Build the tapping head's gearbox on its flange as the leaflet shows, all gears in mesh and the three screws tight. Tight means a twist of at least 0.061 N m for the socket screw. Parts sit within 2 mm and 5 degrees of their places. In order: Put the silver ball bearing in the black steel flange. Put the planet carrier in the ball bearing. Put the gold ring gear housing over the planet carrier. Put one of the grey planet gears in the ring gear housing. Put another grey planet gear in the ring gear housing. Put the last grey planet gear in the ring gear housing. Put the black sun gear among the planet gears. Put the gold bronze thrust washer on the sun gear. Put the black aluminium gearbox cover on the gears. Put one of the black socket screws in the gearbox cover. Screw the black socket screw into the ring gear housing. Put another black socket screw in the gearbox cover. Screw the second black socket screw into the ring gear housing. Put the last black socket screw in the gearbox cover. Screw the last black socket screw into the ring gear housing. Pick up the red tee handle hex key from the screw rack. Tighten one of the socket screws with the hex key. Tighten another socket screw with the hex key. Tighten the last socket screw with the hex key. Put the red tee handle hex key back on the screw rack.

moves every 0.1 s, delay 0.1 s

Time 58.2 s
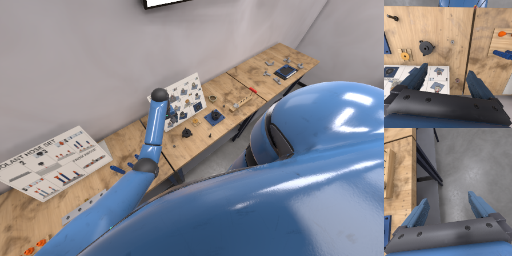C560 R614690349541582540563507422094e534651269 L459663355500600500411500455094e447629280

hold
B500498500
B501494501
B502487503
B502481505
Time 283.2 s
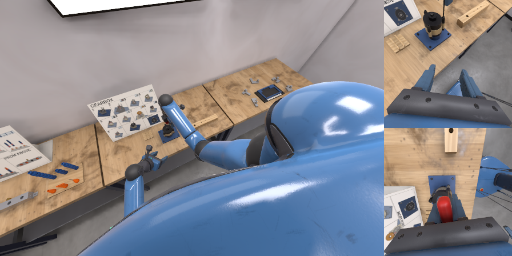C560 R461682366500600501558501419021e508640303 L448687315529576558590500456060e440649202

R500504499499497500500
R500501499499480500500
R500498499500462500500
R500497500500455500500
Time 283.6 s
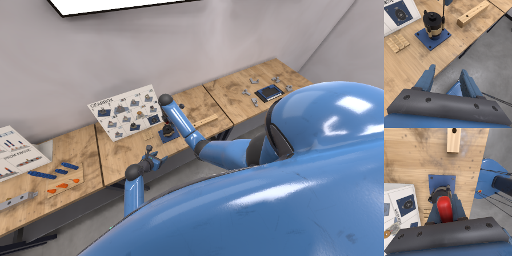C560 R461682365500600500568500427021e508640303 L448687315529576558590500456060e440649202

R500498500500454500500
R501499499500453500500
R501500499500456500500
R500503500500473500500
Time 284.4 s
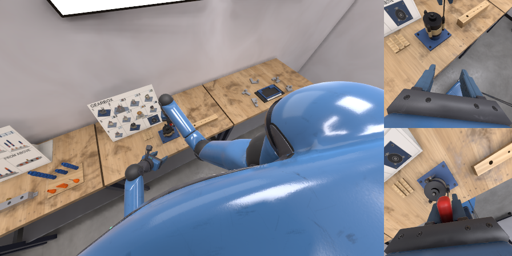C560 R461682365500600500600500500021e508640303 L448687315529576558590500456060e440649202

R500501500500547500500
R500501500500548500500
R500501500500545500500
R500501500500528500500
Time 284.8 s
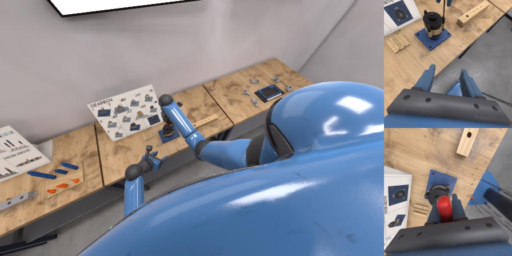C560 R461683365500600500576500435021e509640303 L448687315529576558590500456060e440649202

hold
hold
hold
R500501500500515500500
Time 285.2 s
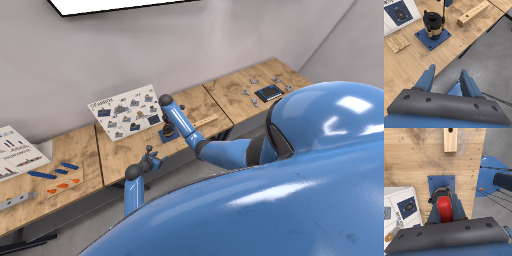C560 R461683365500600500558500419021e509640303 L448687315529576558590500456060e440649202

R499501500500530500500
R499501500500534500500
R500501500500532500500
R500501500500520500500
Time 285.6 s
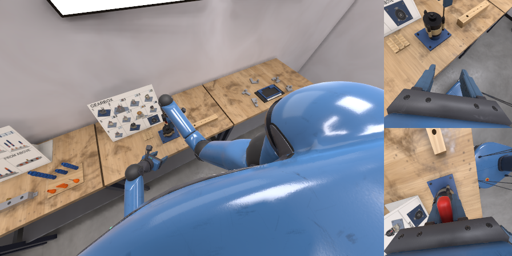C560 R461683365500600500527500404021e508640303 L448687315529576558590500456060e440649202

R500501500500507500500
hold
hold
R500501500500517500500
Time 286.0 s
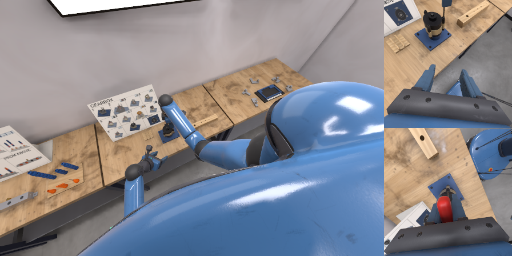C560 R461683365500600500510500400021e508640303 L448687315529576558590500456060e441649202

R500501500500534500500
R500501500500540500500
R500501500500541500500
R500501500500541500500
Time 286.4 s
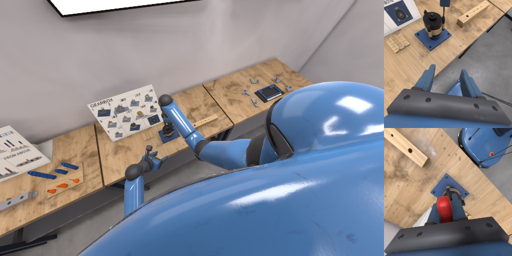C560 R461683365500600500471500404021e508640303 L448687315529576558590500456060e440649202

R500501500500538500500
R500501500500524500500
R500501500500510500500
hold
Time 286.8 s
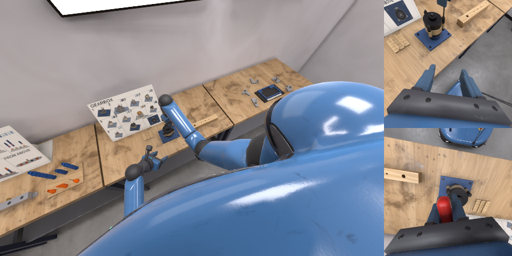C560 R461683365500600500429500430022e508640303 L448687315529576558590500456060e440649202

hold
R500500500500494500500
R500499500500487500500
R500499500500490500500
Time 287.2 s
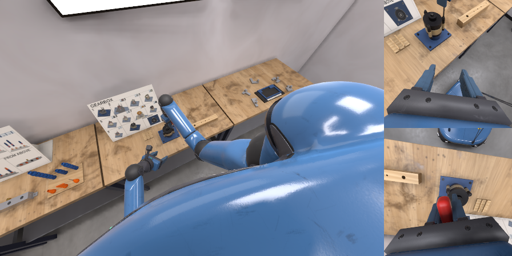C560 R461683365500600500430500429022e508640303 L448687315529576558590500456060e440649202

hold
hold
R500495500
R499490500500496500500
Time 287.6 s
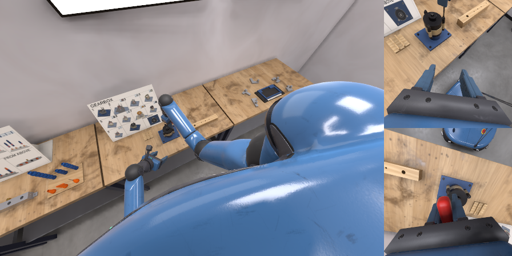C560 R461683365500600500437500423021e508640303 L448687315529576558590500456060e441649202

R495488498500479500500
R491490495500460500500
R489494494500451500500
R489497494500448500500
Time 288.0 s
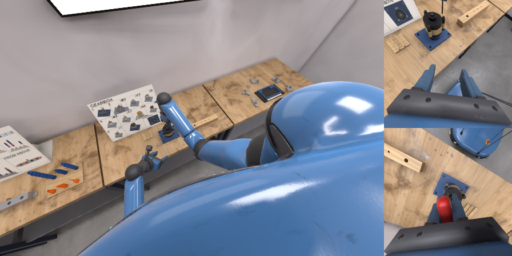C560 R459678364500600500464500407022e507640304 L448687315529576558590500456060e440649201

R489499494500447500500
R489499494500447500500
R489500494500447500500
R489500494500446500500
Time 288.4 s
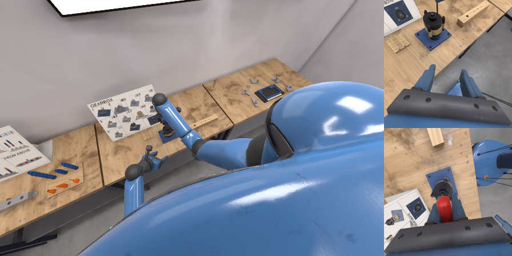C560 R454677362500600500542500409022e505639303 L448687315529576558590500456060e441649202

R489501494500446500500
R489501494500447501500
R489502494500449501500
R490503495500453500500
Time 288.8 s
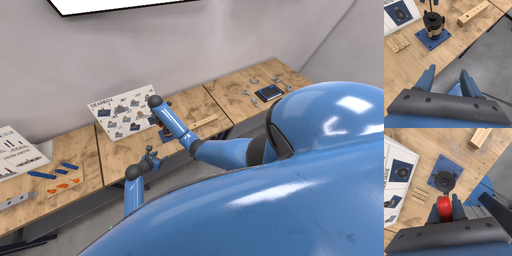C560 R449678359500600500595500469022e502638303 L448687315529576558590500456060e441649202

R493504496500465500500
R496503498500478500500
R498502499500489500500
R499501500
